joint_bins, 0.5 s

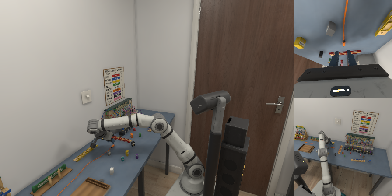R joints -43 31 65 -35 101 -64, 548 279 64, 17 -60 -78, 97 26 1, 26. Torso joints 148. Base. Camera -205 836 622, 59 -76 -27, -79 -61 -1

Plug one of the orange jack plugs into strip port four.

133 132 144 130 113 142 61 128 128 128 128
